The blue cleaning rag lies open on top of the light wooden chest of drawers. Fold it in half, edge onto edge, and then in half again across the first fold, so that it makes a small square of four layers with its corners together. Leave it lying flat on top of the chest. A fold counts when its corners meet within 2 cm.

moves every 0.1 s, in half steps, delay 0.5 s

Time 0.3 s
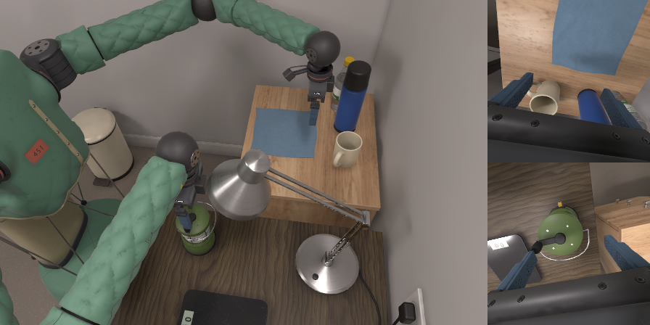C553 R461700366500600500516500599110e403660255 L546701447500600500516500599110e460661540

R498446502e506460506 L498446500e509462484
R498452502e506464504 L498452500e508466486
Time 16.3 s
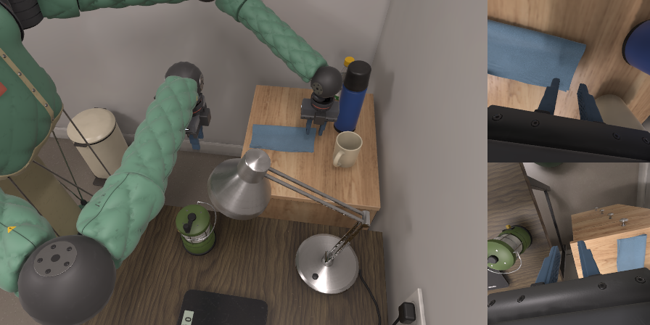C553 R461693412500600500516500599030e435616291 L549731450494600500599506488030e462641533

hold
hold
hold
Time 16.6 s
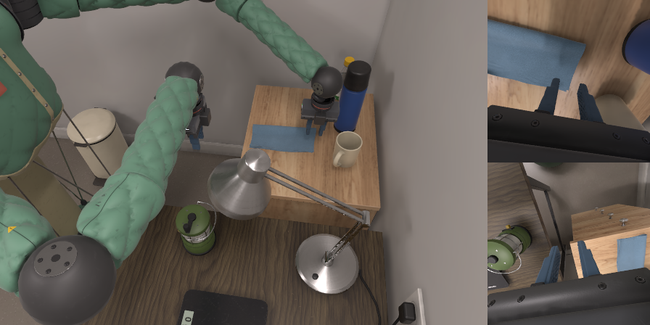C553 R461694412500600500516500599030e435617291 L550731450494600500599506488030e462641533

L500524496
L502550496
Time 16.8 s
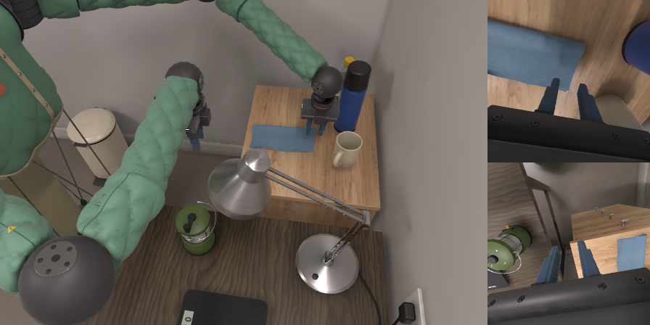C553 R461694412500600500516500599030e435617291 L550731450494600500599506488030e462641533

L500556498
L500540500
L498524498
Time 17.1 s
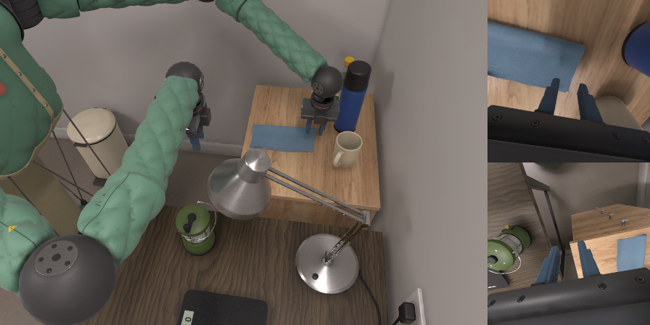C553 R461694412500600500516500599030e435617291 L550731450494600500599506488030e462641533

L496514498
L496506498
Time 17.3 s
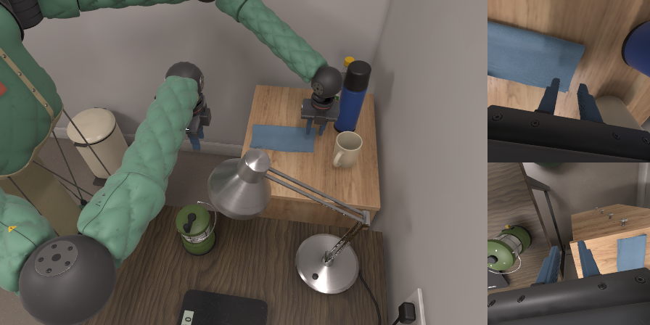C553 R461694412500600500516500599030e435617291 L550736450494600500599506488030e462644532

L498504498500500500492
L494504498
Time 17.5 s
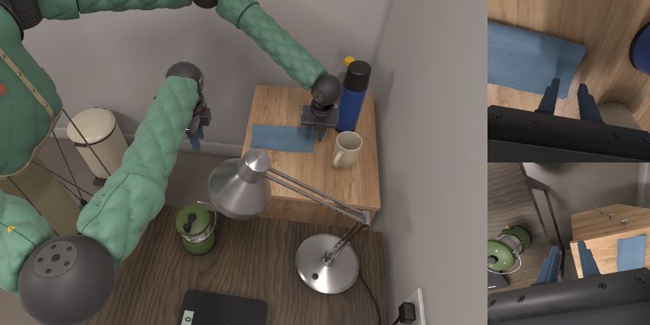C553 R461694412500600500516500599030e435617291 L550740450493600500599506488030e462647530

L492504500500500500485
L488502500
